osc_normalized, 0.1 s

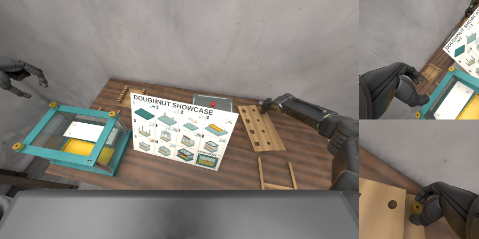R 582 -491 22, 0 0 -100, 90 -44 0, 34, tips 13 16 105, 20 63 106, 5 63 106, -9 34 55, -18 33 50. L 391 408 388, 1 0 -100, -91 42 0, 34, tips 13 -16 105, 20 -62 105, 5 -63 105, -8 -34 56, -19 -34 49. Base. Head 0 58. Camera 121 0 663, 52 0 -85, 0 -100 0

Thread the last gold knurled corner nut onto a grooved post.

[0.000, 0.000, 0.000, 0.000, 0.000, 0.000, 0.37, 0.000, 0.019, 0.000, 0.000, -0.019, 0.000, 0.000, -0.013, 0.000, 0.000, 0.000, 0.000, 0.000, 0.000, 0.000, 0.000, 0.000, 0.000, 0.000, 0.000, 0.000, 0.16, 0.000, 0.000, 0.000, 0.000, 0.000, 0.000, 0.000, 0.000, 0.000, 0.000, 0.000, 0.000, 0.000, 0.000, 0.000, 0.000, 0.000, 0.000, 0.000, 0.000]
